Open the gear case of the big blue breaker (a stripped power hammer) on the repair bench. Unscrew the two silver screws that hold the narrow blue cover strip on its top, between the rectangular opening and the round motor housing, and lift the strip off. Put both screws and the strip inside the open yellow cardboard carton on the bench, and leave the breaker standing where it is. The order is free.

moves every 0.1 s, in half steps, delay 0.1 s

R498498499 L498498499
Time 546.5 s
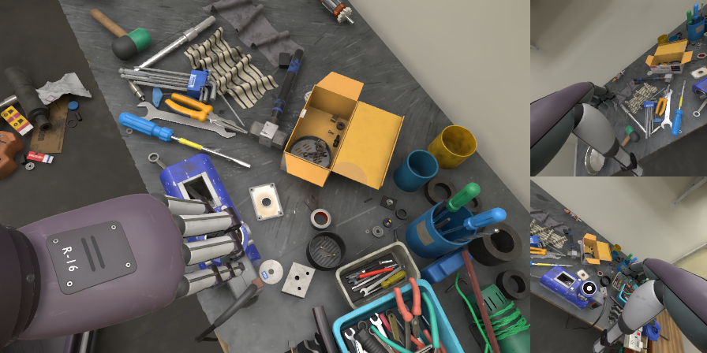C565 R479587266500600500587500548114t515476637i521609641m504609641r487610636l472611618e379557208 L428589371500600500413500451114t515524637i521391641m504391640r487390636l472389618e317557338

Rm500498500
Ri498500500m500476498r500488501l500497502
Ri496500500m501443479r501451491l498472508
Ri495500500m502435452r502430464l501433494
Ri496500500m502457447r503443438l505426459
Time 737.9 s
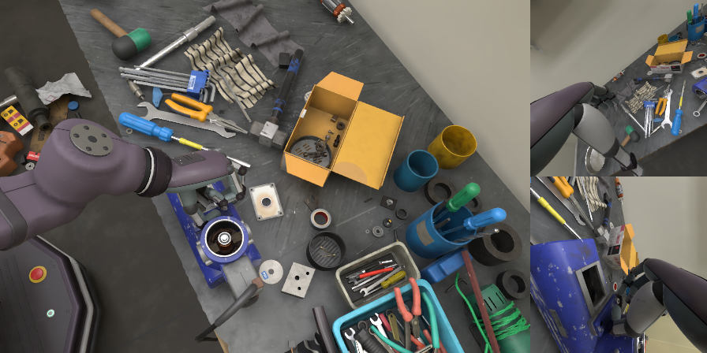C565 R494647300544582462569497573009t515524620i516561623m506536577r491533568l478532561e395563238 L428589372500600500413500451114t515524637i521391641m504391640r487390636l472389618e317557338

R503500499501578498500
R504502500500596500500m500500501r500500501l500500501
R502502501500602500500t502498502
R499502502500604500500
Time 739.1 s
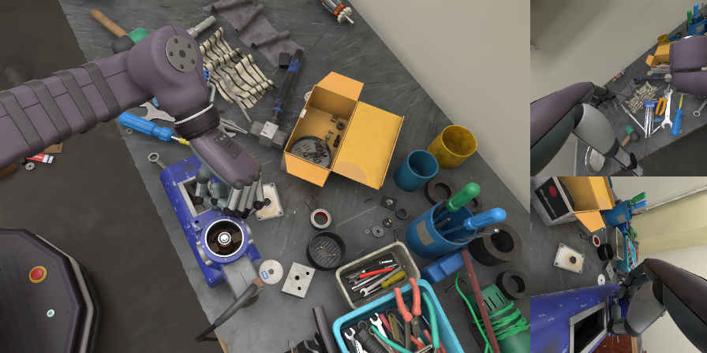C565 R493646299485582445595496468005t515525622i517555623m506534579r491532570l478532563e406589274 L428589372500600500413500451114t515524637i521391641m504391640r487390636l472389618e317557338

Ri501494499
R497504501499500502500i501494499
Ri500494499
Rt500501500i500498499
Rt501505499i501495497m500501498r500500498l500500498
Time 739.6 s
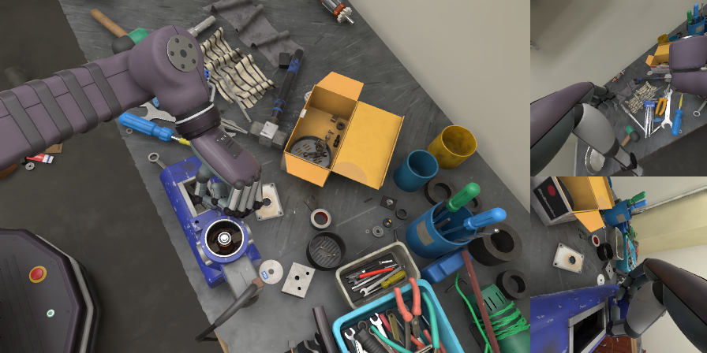C565 R493646299485582444595496468004t516523621i517551623m506534579r491532570l478532563e407590274 L428589372500600500413500451114t515524637i521391641m504391640r487390636l472389618e317557338

Rt501508498i502492495m500500496r500500496l500500497
R496504500500490500500t501508498i502491495m500500496
R495502501500470500500t501507498i502490495m500500496r500501496l500501497
R494502503500450500500i501491496m500500496r500501496l500501497
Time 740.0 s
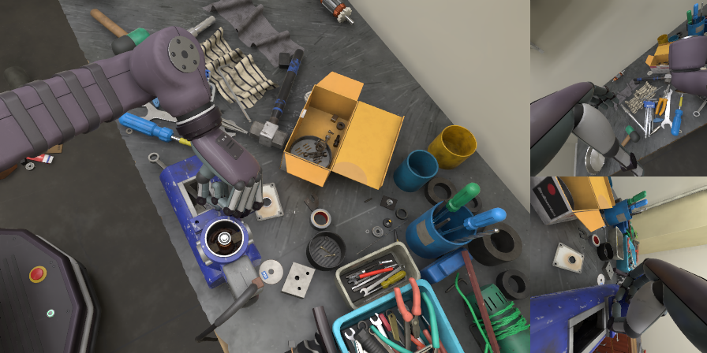C565 R493647298485582444595496468000t516529620i518549621m507535575r491532567l478532560e406590274 L428589372500600500413500451114t515524637i521391641m504391640r487390636l472389618e317557338

R492502502500436500500i501490496m500500496l500501497e467420434
R493502500500432500500m500500496r500501497l500501497
R493502500499430502500m500500496r500501497l500501497
R493502500499428502500t500505498m500501497r500501497l500501497
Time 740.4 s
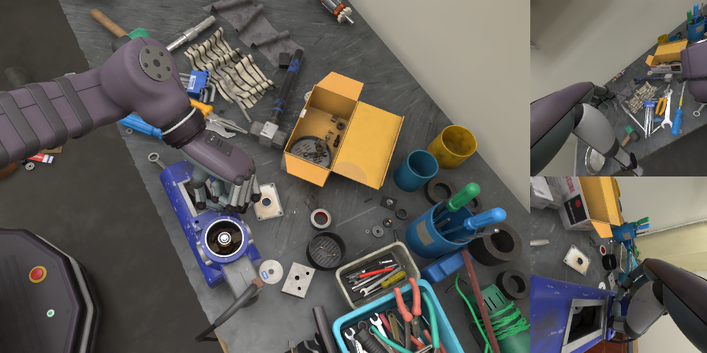C565 R494646299502581442600495497000t517531621i517549623m507535570r491534562l478533556e402578265 L428589372500600500413500451114t515524637i521391641m504391640r487390636l472389618e317557338

R491504499501428503500r500501497
R491504499502428501500m500502498r500501498l500501498
R492504498502430501500
R492504498500430500500
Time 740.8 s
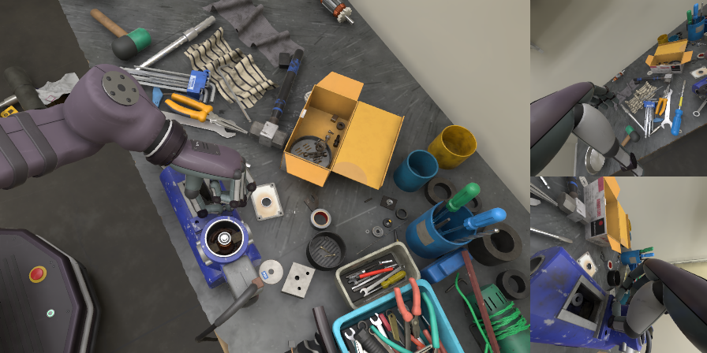C565 R494646299523581447594496535000t517531621i517549623m507536567r491535558l478534553e397569253 L428589372500600500413500451114t515524637i521391641m504391640r487390636l472389618e317557338

R492504498499428502500
R490504497499438502500t500503499i501494497
R492504498501458503500t500501500i500499500
Rt500498500i500502500
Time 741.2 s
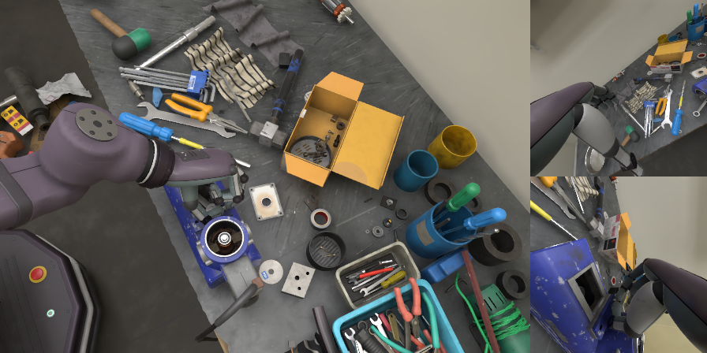C565 R495646300543581460572497569000t516531621i517550623m507537566r491535558l478535552e395563239 L428589372500600500413500451114t515524637i521391641m504391640r487390636l472389618e317557338

Rt500495500i500503500
Rt499492500i499509499m500499503r500499502l500499502
Ri499509500m500499507r500498506l500498505
Rt500495501i499509500m500499507r500497508l500498508
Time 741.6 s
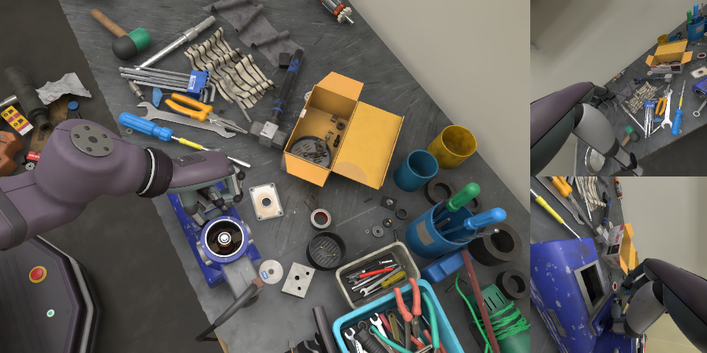C565 R495647299544582463568497573004t516526620i517554622m507537566r491535559l478534553e395563237 L428589371500600500413500451114t515524637i521391641m504391640r487390636l472389618e317557338

Ri500503501m500500508r500499507
R499500497501514498500t501496502i500499500m500499507r500499505l500499505
R501500498501544498500r500500503
R503500499501574498500i500498500m500500503r500499502
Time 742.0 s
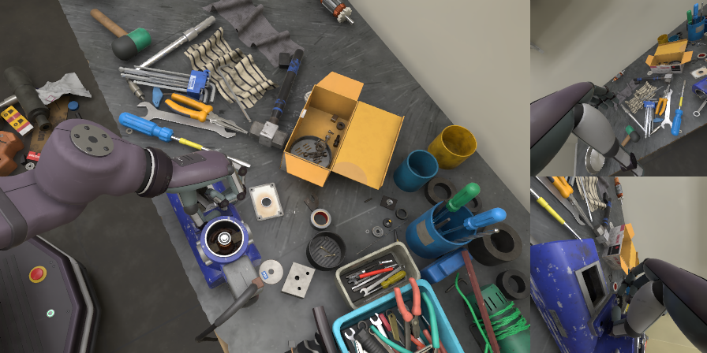C565 R495647300543582462570497571009t515523620i516561623m507535578r491532568l478532561e395563239 L428589372500600500413500451114t515524637i521391641m504391640r487390636l472389618e317557338

R502500501498594499500t502497502
R502502501498602499500t502498502m500500501r500500501
R499502502498604499500
R498502503500604500500t503499502
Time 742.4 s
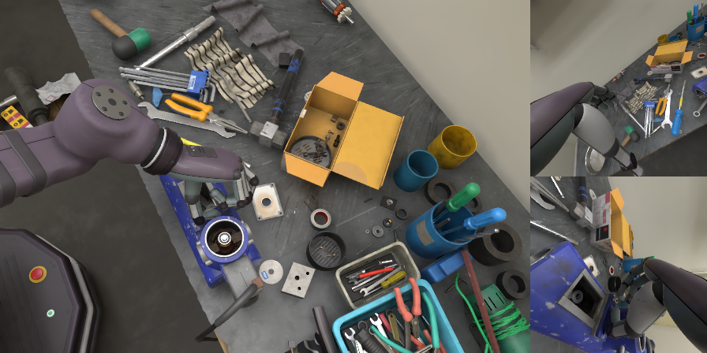C565 R495646298520582446595496530011t514521622i516560623m507535580r491532570l478532562e399571257 L428589372500600500413500451114t515524637i521391641m504391640r487390636l472389618e317557338

R496502502500604500500t504500501
R496504502500590500500t503505500i501495500
R495506501500562500500t502506499
Ri500495500
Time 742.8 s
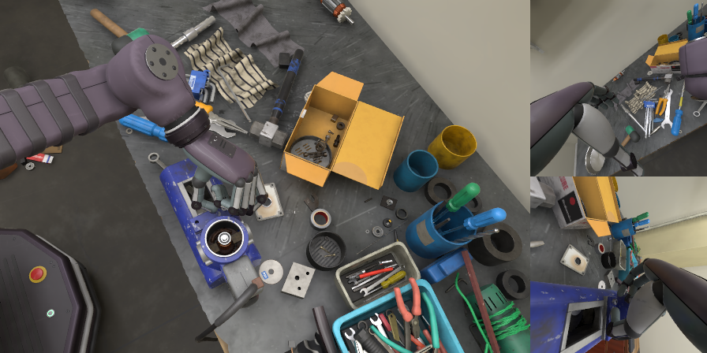C565 R493646298490582444597496477008t514523622i517557623m507535580r491532570l478532562e405587272 L428589372500600500413500451114t515524637i521391641m504391640r487390636l472389618e317557338

Rt502499500i500495500
Rt501497500i500495500
Ri501495500
Ri501494500
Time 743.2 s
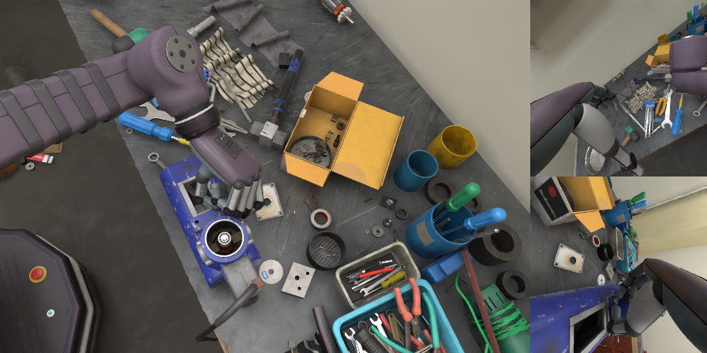C565 R493646299485582445595496468005t515524621i517553623m507535580r491532570l478532562e406590274 L428589372500600500413500451114t515524637i521391641m504391640r487390636l472389618e317557338

R496504500499500502500
Ri501494499
Rt500501500i500498499
Rt501505499i501495497m500500498r500500498l500500499
Rt501508498i501492495m500500496r500500496l500500497
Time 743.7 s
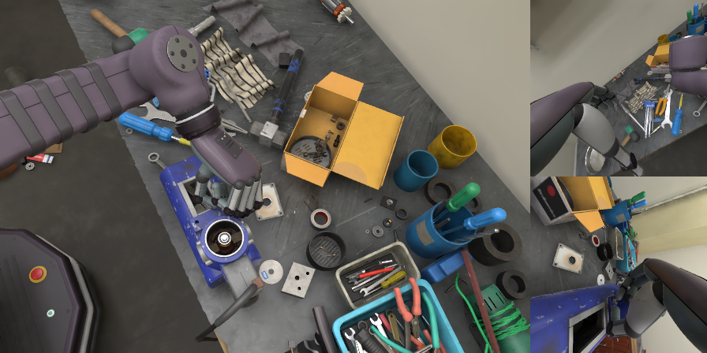C565 R493646299485582445595496468004t515524622i517551623m507535580r491532570l478532562e406590274 L428589372500600500413500451114t515524637i521391641m504391640r487390636l472389618e317557338

R497504501500492500500t501508498i502490495m500500496
R495502501500472500500t501507498i502490495m500500496r500501496l500501497
R494502503500452500500i502490496m500500496r500501496l500501497
R492502502499436502500t501507498m500500496l500501497
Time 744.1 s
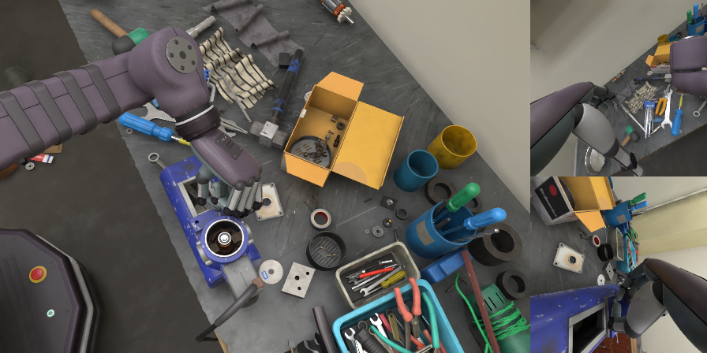C565 R493647298489582444597496474000t516530620i518549622m507535574r491533565l478532558e404585271 L428589372500600500413500451114t515524637i521391641m504391640r487390636l472389618e317557338

R492502502499432502500t501506498m500500496r500501497l500501497e468422428
R492504502499428502500m500500496r500501497l500501497
R492504502500428500500i501489494m500500496r500501497l500501497
R491504499500428500500m500501497r500501497
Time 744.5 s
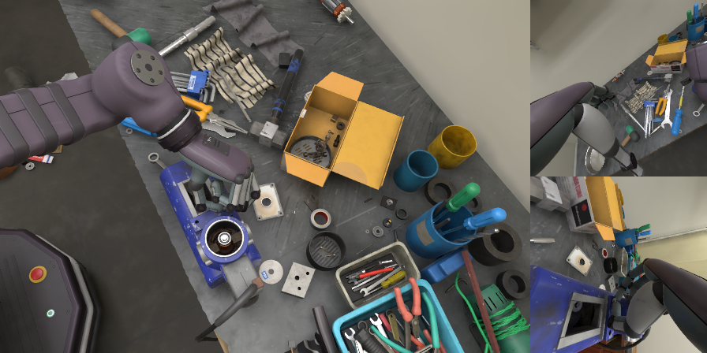C565 R494646299509581442599496511000t517531621i518549623m507535569r491534561l478534554e399573260 L428589372500600500413500451114t515524637i521391641m504391640r487390636l472389618e317557338

R491504499502430501500r500501498l500501498
R491504499501430503500m500502499r500502498l499501499
R492504498501430503500
R492504498499428502500
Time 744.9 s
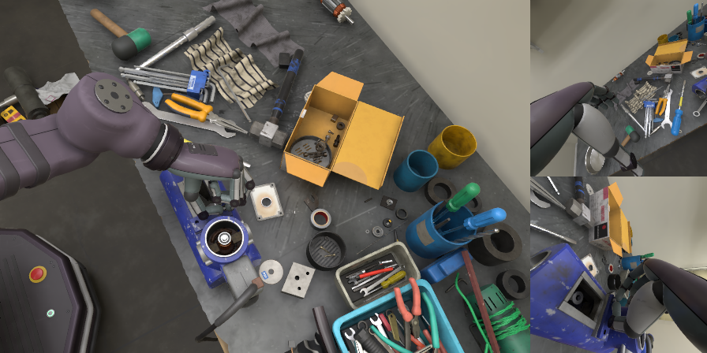C565 R495646299528581449590496543000t516531621i517549623m507536566r491536558l477535552e396567250 L428589372500600500413500451114t515524637i521391641m504391640r487390636l472389618e317557338

R490504497500436500500t500503499i501493497
R492504498500456500500t500501500i500499500r500499500
R492504498t500498500i500502500m500499500
Rt500495501i500503499
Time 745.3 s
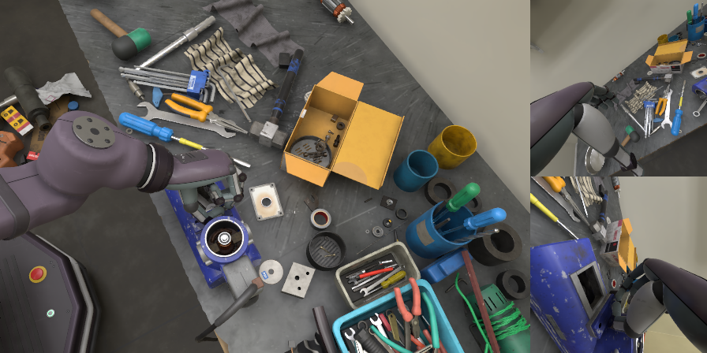C565 R495646300543581461570496571000t516531621i517550624m507537566r491536557l477535552e395563239 L428589371500600500413500451114t515524637i521391641m504391640r487390636l472389618e317557338

Rt499492501i499509500m500499502r500499502l501499502
Rt499492501i499509500m500499507r500498506l501498505
Rt500493501i499508500m500498509r500497508l501498505
Rt501495501i499503500m500500508r500498508l500499506
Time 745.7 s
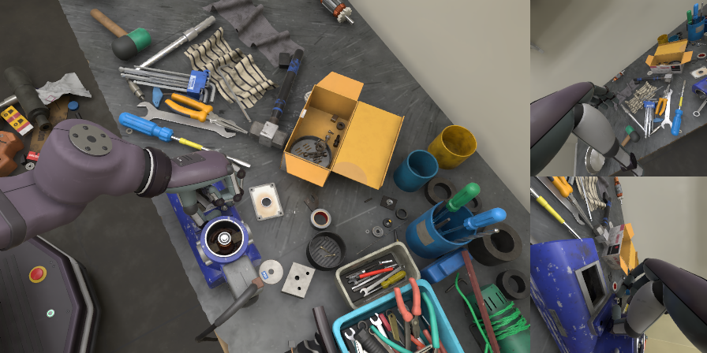C565 R494647300545581463568497573007t515525621i516558623m507536569r491534560l478534555e394563238 L428589372500600500413500451114t515524637i521391641m504391640r487390636l472389618e317557338

R499500497500512500500t502496501i500499500m500500506r500499506l500499505
R501500498500540500500i500498500r500500504l500499504
R503500499500570500500t502496502m500500503
R503500502501592498500t502497502i500499500
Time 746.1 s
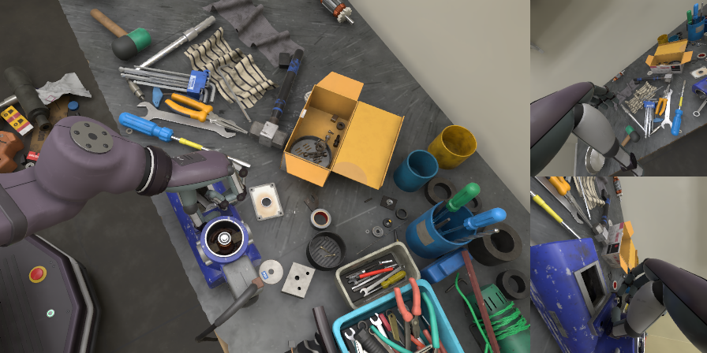C565 R495647299540582458575497566010t515522621i516560623m507535579r491532569l478532562e395564243 L428589371500600500413500451114t515524637i521391641m504391640r487390636l472389618e317557338

R501502503501602498500
R498502503500606500500
R498502503500604500500t503500501
R498502503498604499500
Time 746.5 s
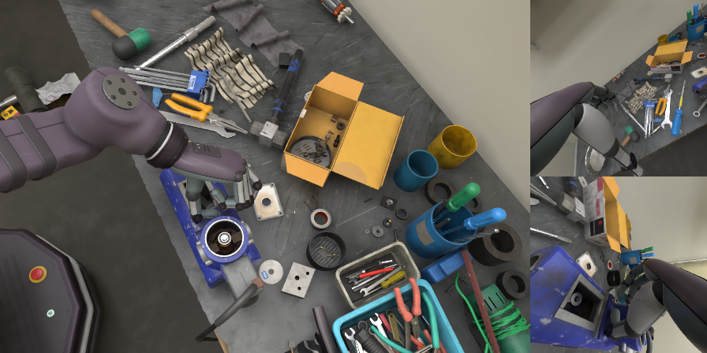C565 R495646298517582445597496524012t514520622i516560623m507535580r491532570l478532562e398571256 L428589371500600500413500451114t515524637i521391641m504391640r487390636l472389618e317557338

R496504502498592499500t503505500i501495500
R495504501498564499500t502505500
Rt502505500i501495500
Rt502499500i500495500
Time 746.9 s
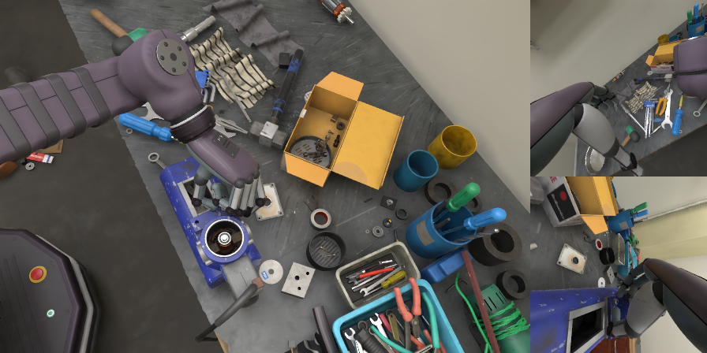C565 R493647299488582444596496474007t514523622i517556623m507535580r491532570l478532562e405587273 L428589372500600500413500451114t515524637i521391641m504391640r487390636l472389618e317557338

Ri500495500
R498504499499502502500i500495500
Ri501495500
Ri501495500
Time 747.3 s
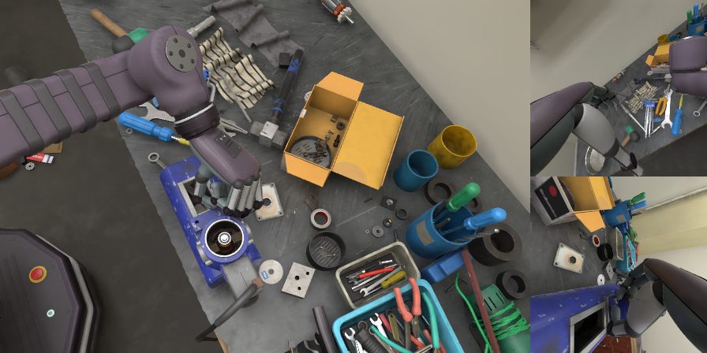C565 R493646299485582444595496468005t515523621i517552623m507535580r491532570l478532562e406590274 L428589372500600500413500451114t515524637i521391641m504391640r487390636l472389618e317557338

Rt501503499i501497498m499500499
Rt501507498i501494496m500500496r500500497l500501498
Rt501510497i502491494r500500496l500500497
Rm500500496l500500497
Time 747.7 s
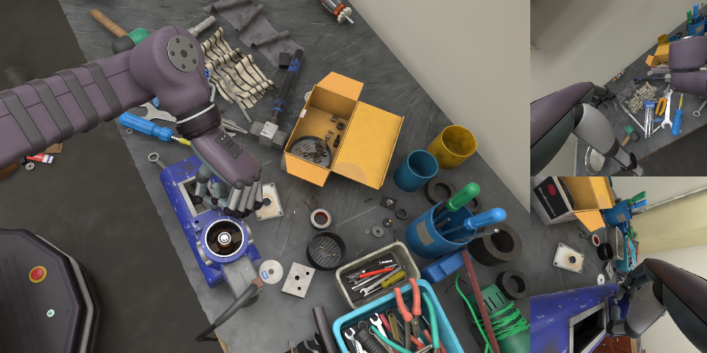C565 R493647298485582444595496468002t516526621i517550622m507535578r491532569l478532562e406590274 L428589372500600500413500451114t515524637i521391641m504391640r487390636l472389618e317557338

Rt501506499i502491496m500500496r500501496l500501497
Ri501490496m500500496l500501497
Rm500500496r500501497l500501497
Rm500500496r500501497l500501497
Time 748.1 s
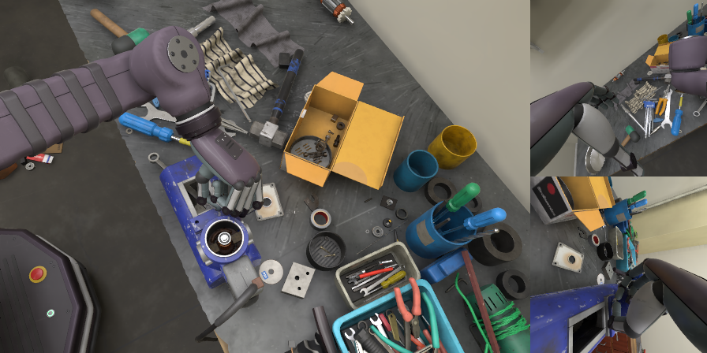C565 R493646298485582444595496468000t517531620i519550622m507535573r491533564l478533557e406590274 L428589372500600500413500451114t515524637i521391641m504391640r487390636l472389618e317557338

Rm500500496r500501497l500501497
hold
Rm500501498r500501497l499501498
R496502500501484505500
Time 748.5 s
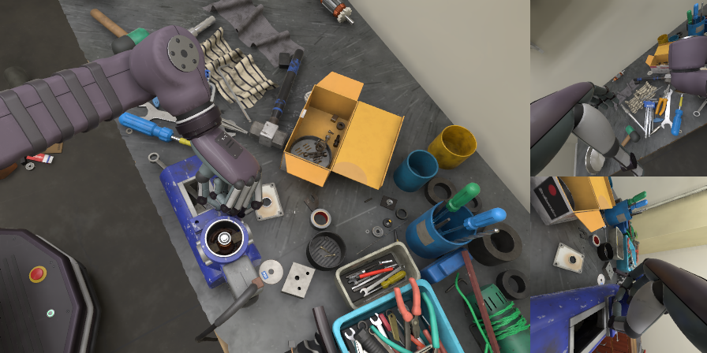C565 R493647299485582444595496468000t516531621i517550622m507535568r491534560l478534554e406590274 L428589372500600500413500451114t515524637i521391641m504391640r487390636l472389618e317557338

R496504500503464511500m500502498r500502498l499501499
R495502501502444513500
R495504501501434510500
R493504500500430504500
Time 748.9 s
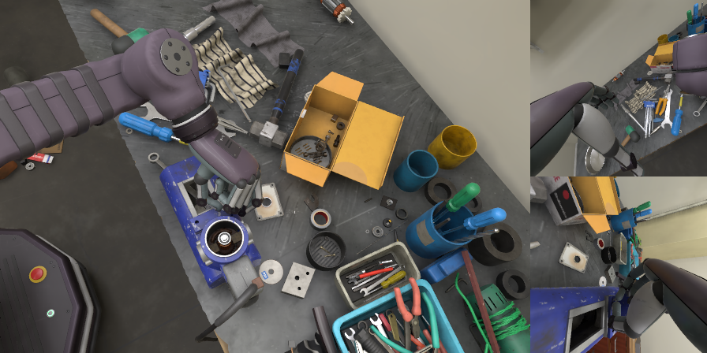C565 R493646299489582443598500482000t517531621i517550622m507537566r491536558l477535552e404585271 L428589372500600500413500451114t515524637i521391641m504391640r487390636l472389618e317557338

R493504500501430503500e474430422
R493504500502430501500
R491504499501428503500
R491504499500428500500
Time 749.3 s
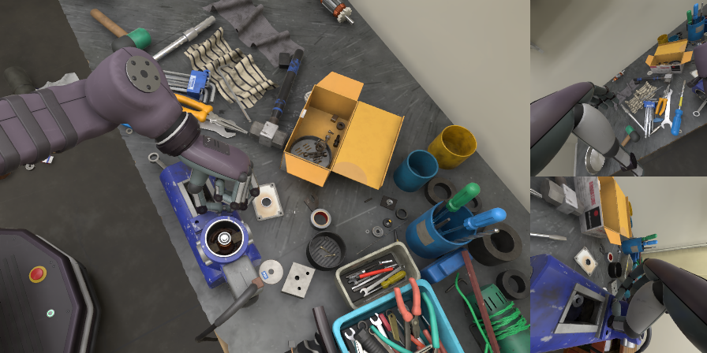C565 R494646299509581443598502519000t517531621i517549623m507537565r491537557l477535552e400574259 L428589372500600500413500451114t515524637i521391641m504391640r487390636l472389618e317557338

R491504499499428502500
R491504499500430500500
R492504498501430503500t500504498
R492504498501444503500t500502499i501496498
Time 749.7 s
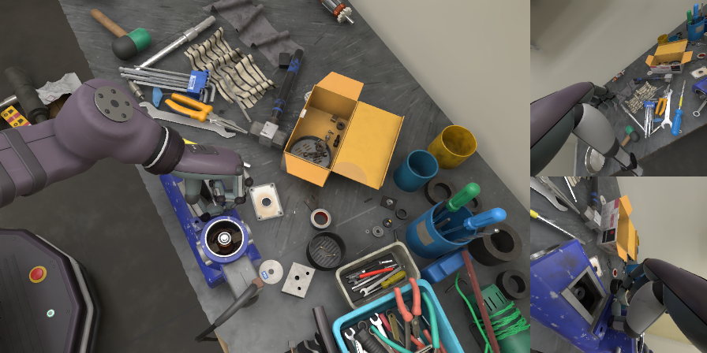C565 R495646299530581450584502555000t517531621i517549623m507537565r491537557l477535552e397566247 L428589372500600500413500451114t515524637i521391641m504391640r487390636l472389618e317557338

R492504498t500499500i500501500
R494504499500484500500t500497500i500502500
Rt499495501i499504500
R496504500t499493501i499508500m500499505r500498504l501498503
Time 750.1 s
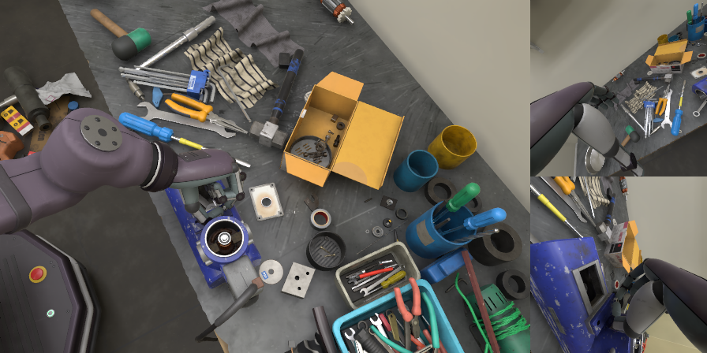C565 R495646299540582459569503573000t517530621i517552623m507537565r491537557l477535552e396564239 L428589371500600500413500451114t515524637i521391641m504391640r487390636l472389618e317557338

Rt500497500i499509500m500498508r500498506l501497506
Rt500498501i499509501m500497509r500498506l501497507
Rm500500507r500499507l500499506
R500500500500522500500i500500501m500500506r500498506l500500504
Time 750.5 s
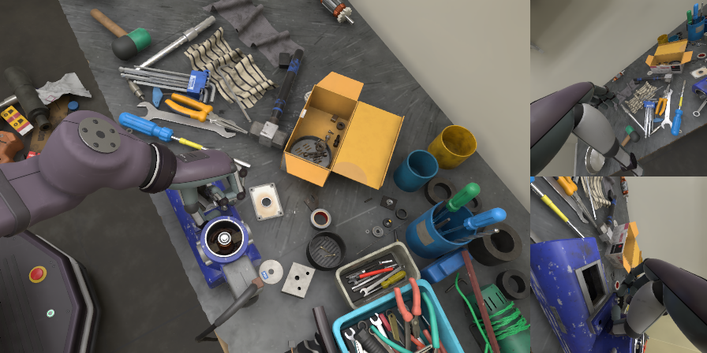C565 R494647299541581459568503573008t515525621i516562622m507534575r491534564l478532559e396564239 L428589372500600500413500451114t515524637i521391641m504391640r487390636l472389618e317557338

R502500501500554500500i500497500r500498505
R503500502500582500500t501500501
R503500502501598498500t502500501
R502502501499604497500l500499501
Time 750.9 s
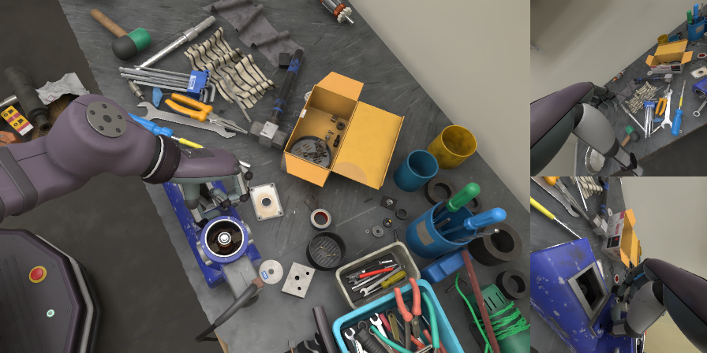C565 R495647299531582451582503557008t515524622i516560623m507535579r491532570l478532562e397566246 L428589372500600500413500451114t515524637i521391641m504391640r487390636l472389618e317557338

R499502502499604497500
R499502502498604499500
R499502502500604500500t503501500
R497502501500582500500e556614579
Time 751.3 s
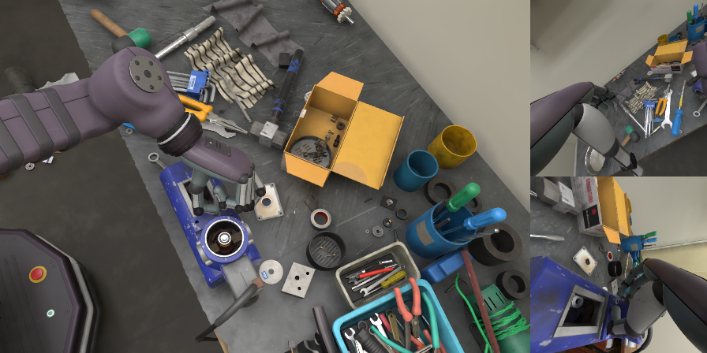C565 R494647298497582443600502497008t515524622i516560623m507535579r491532570l478531563e404582268 L428589372500600500413500451114t515524637i521391641m504391640r487390636l472389618e317557338

R496502502500552500500t504501500
hold
R496502500
hold
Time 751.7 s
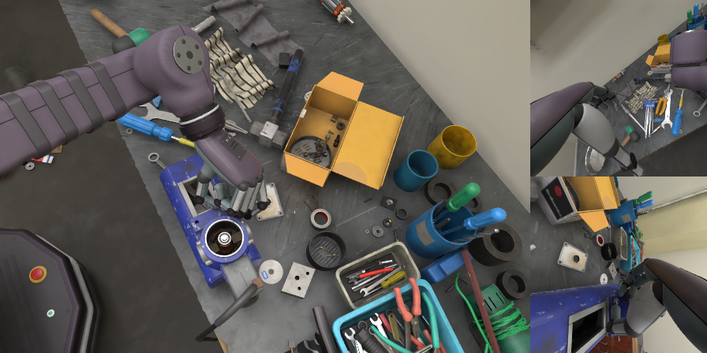C565 R493647299481582446595502469006t516526621i516560623m507535579r491532570l478531563e408591273 L428589372500600500413500451114t515524637i521391641m504391640r487390636l472389618e317557338

Rt503499501
Ri500499500
Ri500498500
R496502500498500499500
R496502500497500494500t503498502
R494502499495500488500t502503501i500499500
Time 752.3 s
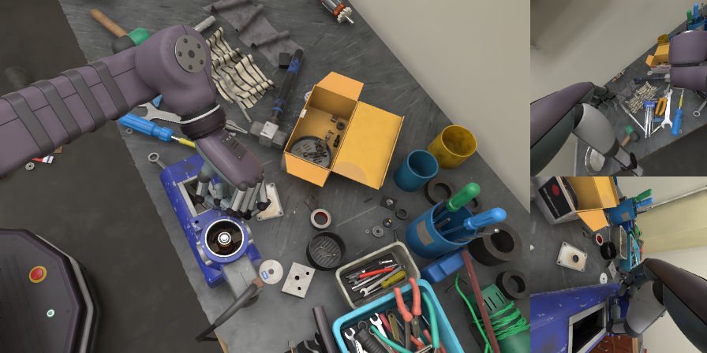C565 R493647299480582446595501468006t516526621i516560623m507535579r491532570l478531563e408592273 L428589372500600500413500451114t515524637i521391641m504391640r487390636l472389618e317557338

Rt501504500i500501500
Ri500501500
hold
hold
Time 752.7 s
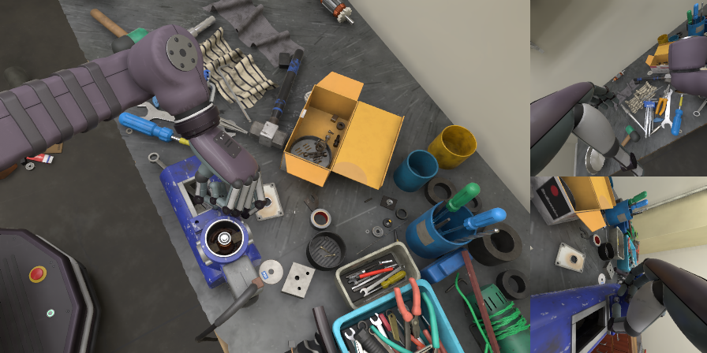C565 R492647299484582445595496468004t515529621i516560623m507535579r491532570l478531563e407590273 L428589372500600500413500451114t515524637i521391641m504391640r487390636l472389618e317557338

hold
Rt501499500i500497499l500501499
Rt501503499i501494497m500500497r500501497l500501497
Rt502507498i502491496m500500496r500500496
Ri502492497m500500496r500500496l500501497
Rt502506499m500500496r500501496l500501497
Ri500496499m500500496r500501496l500501497
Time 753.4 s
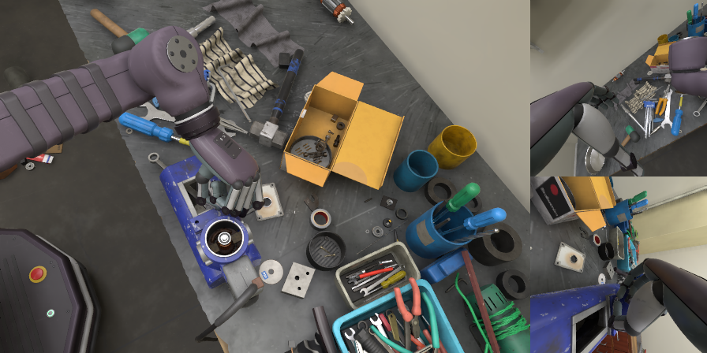C565 R493647299484582444595496468000t516532619i518553620m507535575r491532566l478532560e407590273 L428589372500600500413500451114t515524637i521391641m504391640r487390636l472389618e317557338

R500500500500492500500t501506499i500495499m500500496r500501497l500501497
R500500500500474500500t501507498i500494498m500500496r500501497l500501497
R498500499500454500500i501494498m500500496r500501497l500501497
R497500498500440500500t502508498i501493497m500501497r500501497l500501497
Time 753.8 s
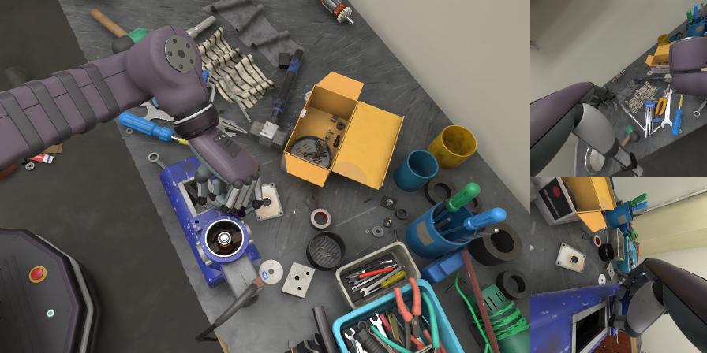C565 R493647299487582444596496472000t515533620i517553621m507535570r491534562l478534555e406588273 L428589372500600500413500451114t515524637i521391641m504391640r487390636l472389618e317557338

R497500498500432500500r500501497
R495500497500430500500m500502498r500502498l499501498
R495500497500430500500
R495500497500430500500
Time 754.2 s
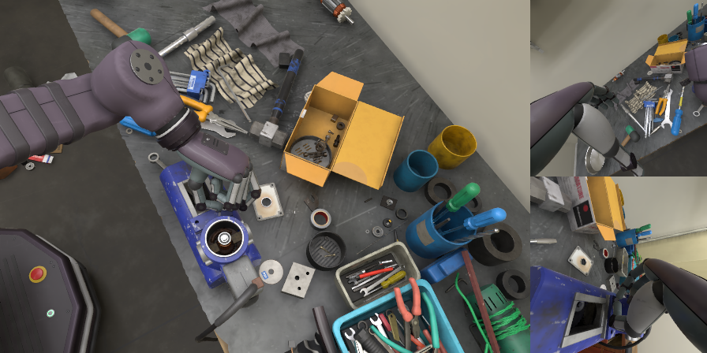C565 R493647299509581443599496510000t516532621i517552621m507537566r491536558l477535552e399573260 L428589372500600500413500451114t515524637i521391641m504391640r487390636l472389618e317557338

R495502497500430500500
R495502497500430500500
R496502495502430501500
R496502495501430503500
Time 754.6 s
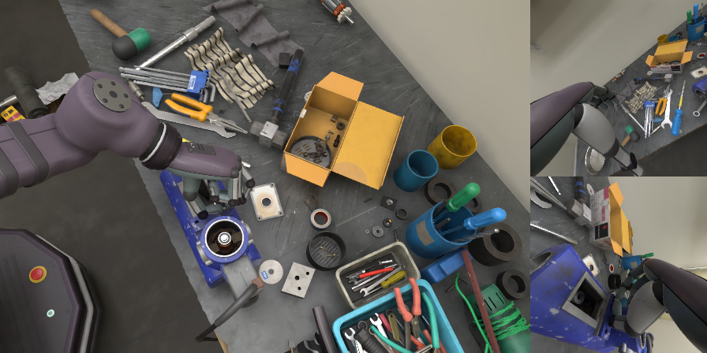C565 R494647299530581450588496547000t516533621i517552621m507537566r491536558l477536551e396566247 L428589372500600500413500451114t515524637i521391641m504391640r487390636l472389618e317557338

R496502495501436503500t501505498i501496498
R498502496499456502500t500501500i500499500
R497502498500476500500t500498500i500501500
Rt500496501i500503500
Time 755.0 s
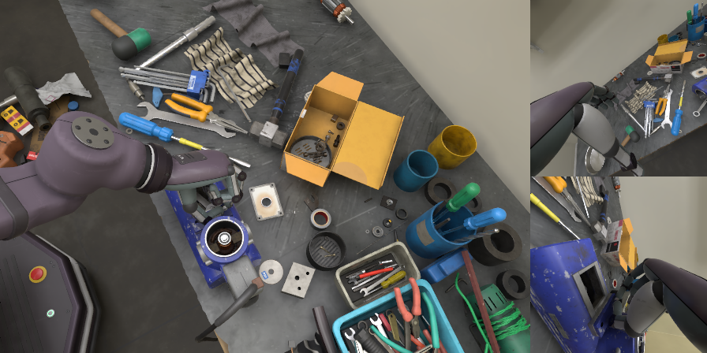C565 R494647299543581461571497571000t516533620i517553621m507537566r491536558l477536551e395563239 L428589372500600500413500451114t515524637i521391641m504391640r487390636l472389618e317557338

Rt500495501i500504500
hold
Rt500496501i499503501
Rt500496501
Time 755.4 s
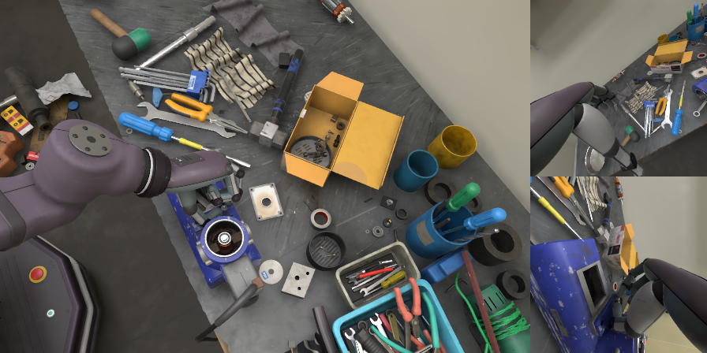C565 R494647300544581463568497574003t515529620i517556621m507537566r491536558l477536551e395563238 L428589372500600500413500451114t515524637i521391641m504391640r487390636l472389618e317557338

R501500498500510500500i499502501
R503500499500538500500t501497501
R504500500501568498500i500502500
R504500500501592498500
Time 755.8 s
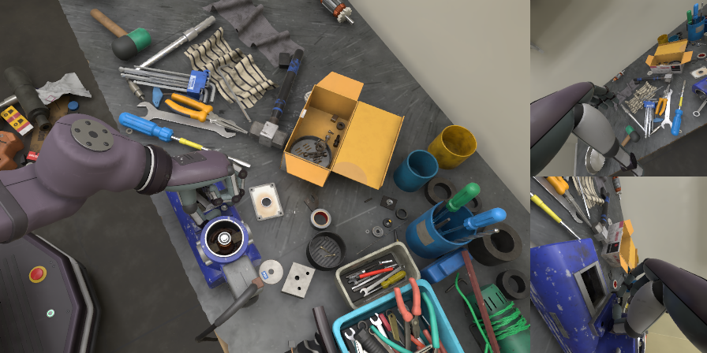C565 R494647299541582459574497567006t515527620i516558622m507537566r491536558l477536551e395563239 L428589371500600500413500451114t515524637i521391641m504391640r487390636l472389618e317557338

R503500502499602497500i500499500
R502500501498606499500
R501500503498606499500
R498500503500604500500
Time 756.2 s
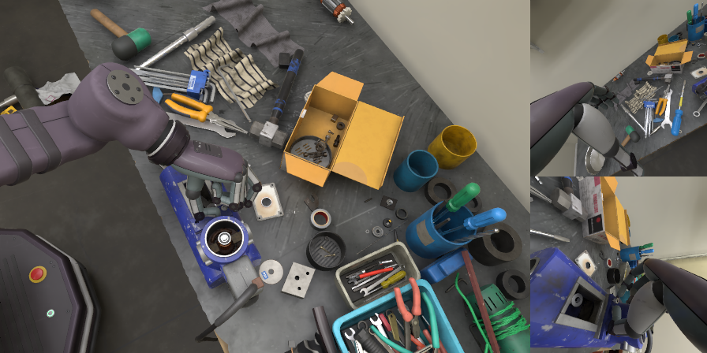C565 R494647298514582444598496519007t514525621i516557622m507537566r491536558l477536551e398571256 L428589372500600500413500451114t515524637i521391641m504391640r487390636l472389618e317557338

R496500502500596500500t502499501i500496501m499498514r500496513l501496511
R495502501500568500500
Ri500496501
Ri501495500
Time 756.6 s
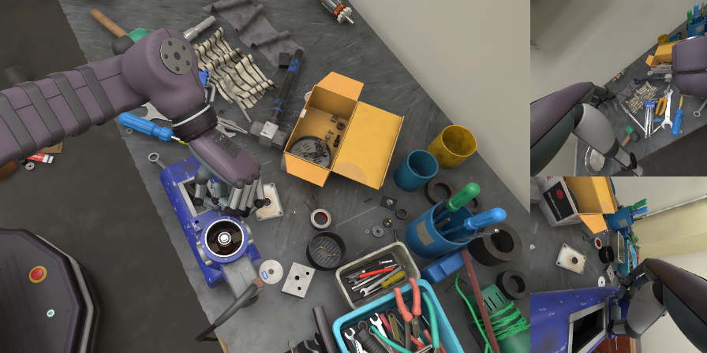C565 R493647299486582444595496470004t515525621i517555623m506534578r491532570l478532562e406589274 L428589372500600500413500451114t515524637i521391641m504391640r487390636l472389618e317557338

hold
Ri501494500
Ri500495500
Ri500497500
Rt501504499i501497498r500500499l500500499
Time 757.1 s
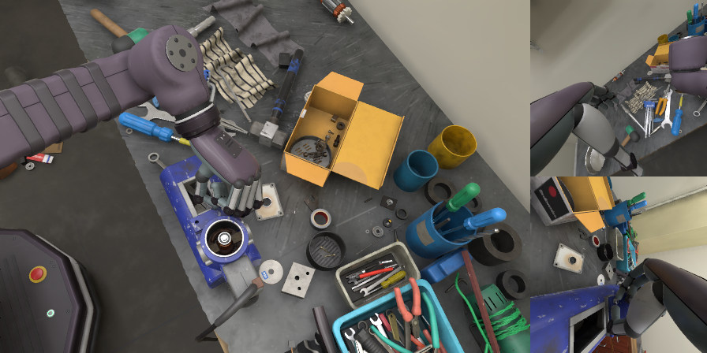C565 R493646299485582444595495468003t515525622i517551623m506535579r491532570l478532562e406590274 L428589372500600500413500451114t515524637i521391641m504391640r487390636l472389618e317557338

Rt501507498i501493496m500500496r500500496l500501497
R496504500499496502500t501509497i501491494
R496502500499478502500m500500496r500500496l500501497
R495502501500456500500t501506498i502491496m500500496r500501496l500501497e478438455
R493500500500440500500m500500496l500501497
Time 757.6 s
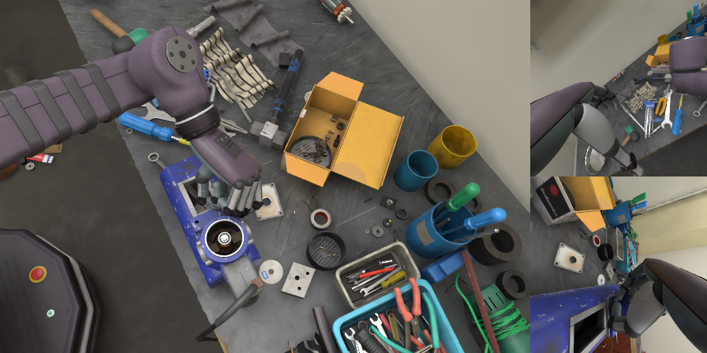C565 R493647299488581443596496473000t516530620i517550622m506535574r491533566l477533559e404586272 L428589372500600500413500451114t515524637i521391641m504391640r487390636l472389618e317557338

R493502500500432500500i502490496m500500496r500501497l500501497
R493502500499430502500t500506498m500500496r500501497l500501497
R493504500499430502500m500501496r500501497l500501497
R493504500501430503500r500501497l500501497
